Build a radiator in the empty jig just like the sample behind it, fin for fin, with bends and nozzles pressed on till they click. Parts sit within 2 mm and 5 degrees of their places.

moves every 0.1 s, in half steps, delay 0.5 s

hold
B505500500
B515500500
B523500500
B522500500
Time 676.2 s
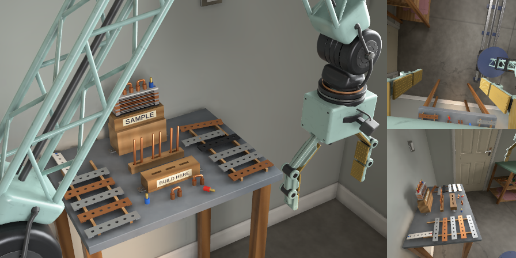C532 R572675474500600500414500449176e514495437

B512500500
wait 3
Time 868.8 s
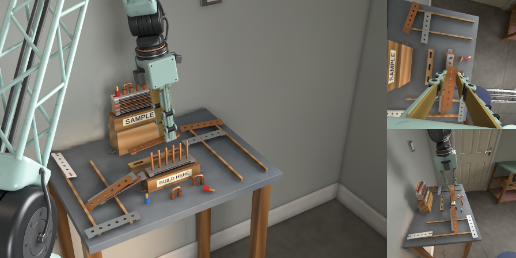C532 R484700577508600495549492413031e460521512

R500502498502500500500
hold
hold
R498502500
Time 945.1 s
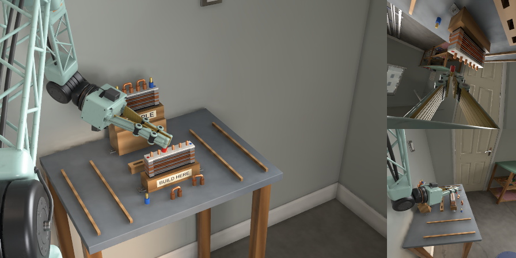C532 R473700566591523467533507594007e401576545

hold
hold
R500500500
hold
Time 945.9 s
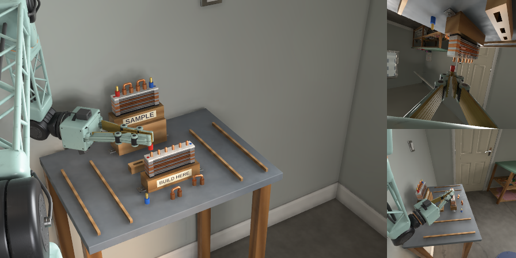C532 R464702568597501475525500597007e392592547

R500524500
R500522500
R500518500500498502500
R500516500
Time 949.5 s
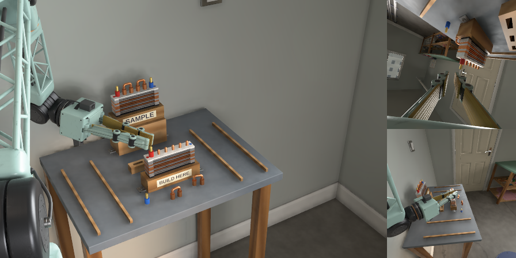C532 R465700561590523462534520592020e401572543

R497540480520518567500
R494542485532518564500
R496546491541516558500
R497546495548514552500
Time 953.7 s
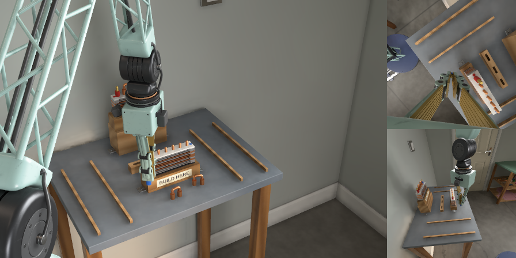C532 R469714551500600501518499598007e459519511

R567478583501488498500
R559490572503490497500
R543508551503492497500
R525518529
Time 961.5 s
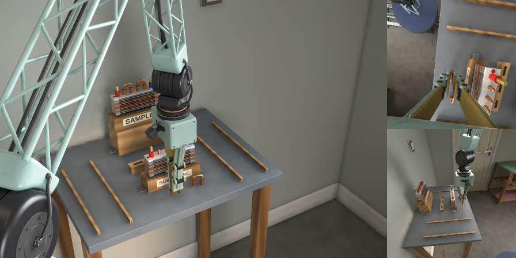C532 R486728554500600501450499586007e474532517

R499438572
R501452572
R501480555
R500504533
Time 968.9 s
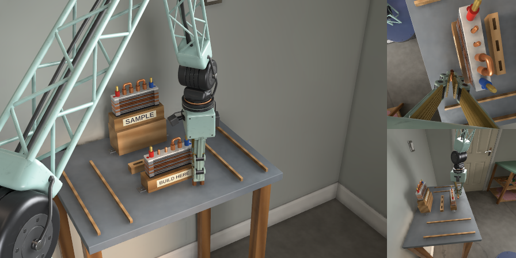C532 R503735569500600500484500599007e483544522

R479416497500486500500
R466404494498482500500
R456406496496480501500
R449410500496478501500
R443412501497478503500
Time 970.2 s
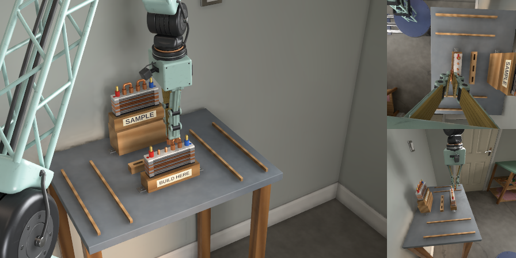C532 R481693570501600501455500589007e461513504

hold
hold
hold
R502510501
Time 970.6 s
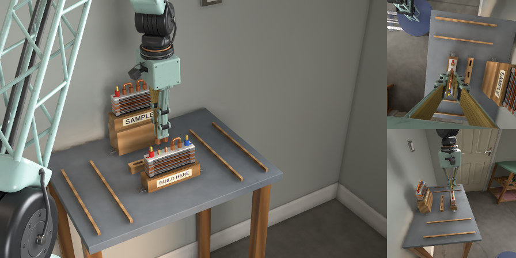C532 R476699572500600499450501586007e460517509

R502522501
R502530501
R500528500502500500500
R500524500
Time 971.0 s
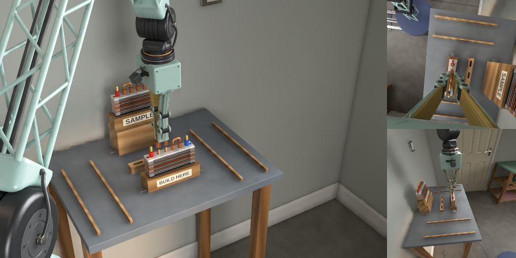C532 R476700572500600500450500586007e460517509

R500520498
R500520500
R500524500
R500526500
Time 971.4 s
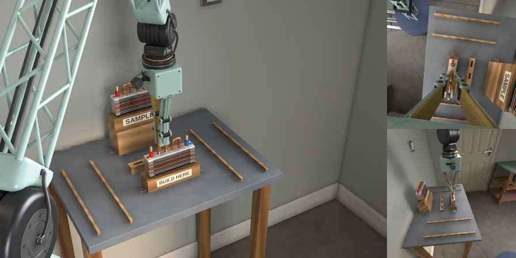C532 R476706572500600500450500586007e461521512

R500522498
R500510498
R500502498
R500492498
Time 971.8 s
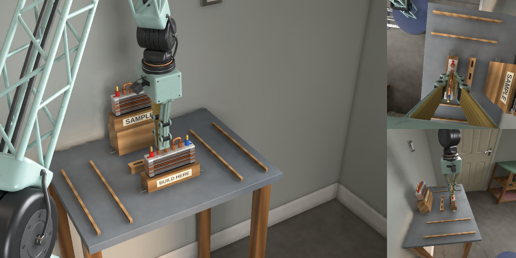C532 R476708572500600501450499586007e461522513

R500484500
R500486500
hold
hold
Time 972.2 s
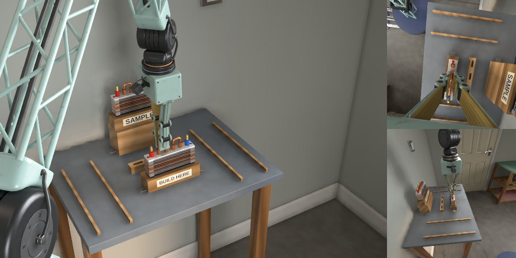C532 R476708572500600501450499586007e461522513

hold
R500506500
R500512500500500500511
hold
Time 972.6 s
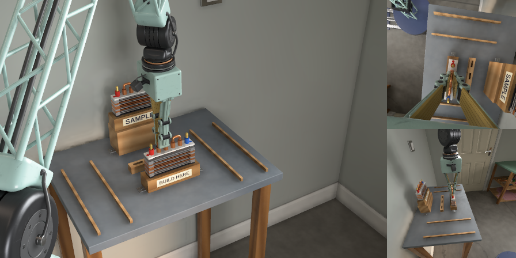C532 R476706572500600501450499586007e461521512

R502502500
hold
R500498500
R498484500
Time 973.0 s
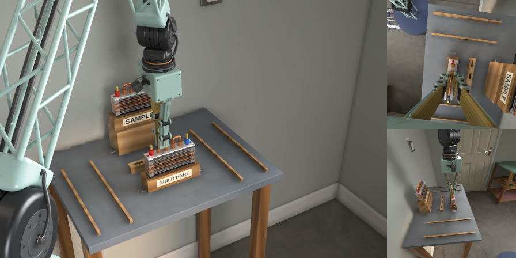C532 R476707572500600500450500586007e461522513

R500462500500500500540
R500434500500500500540
R500412500500500500533
R500400500
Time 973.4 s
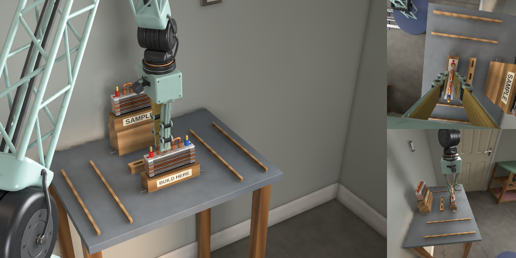C532 R476708572500600500450500586018e461522513

R500400500
R500422500
R500448498
R500474500
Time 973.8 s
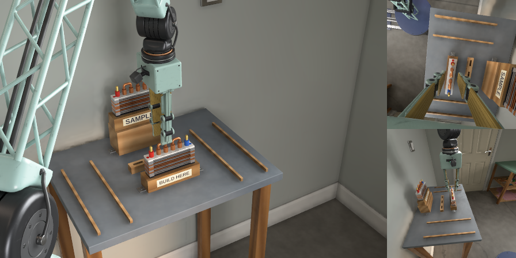C532 R476694572500600501450499586056e459513505

R500486500
hold
hold
hold
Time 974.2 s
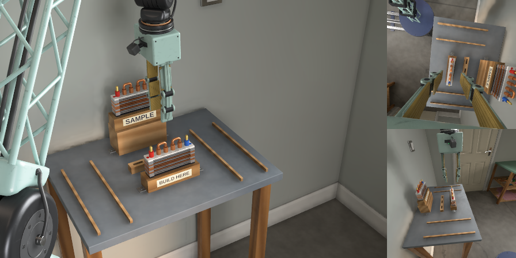C532 R476677572500600501450499586060e456504495

hold
hold
hold
hold
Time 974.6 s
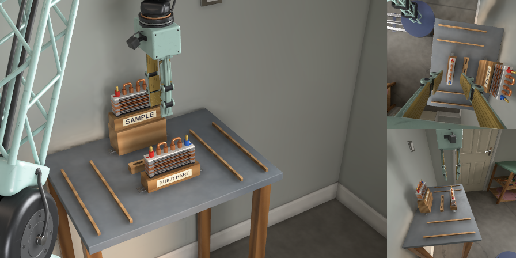C532 R476675571500600501450499586060e456503494

hold
hold
hold
hold
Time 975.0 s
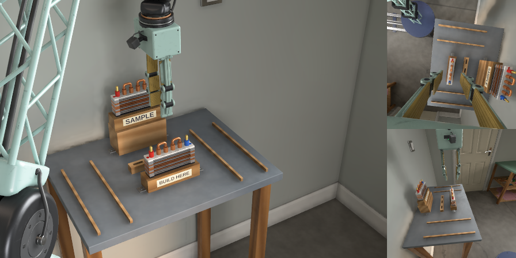C532 R476675572500600501450499586060e456503494

hold
hold
hold
hold
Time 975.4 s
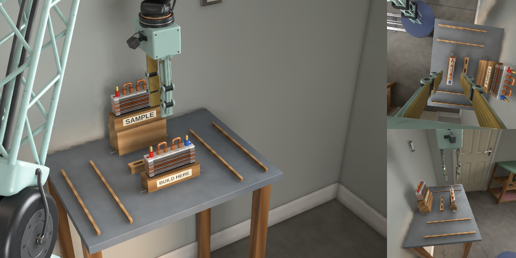C532 R476675572500600501450499586060e456503494

done
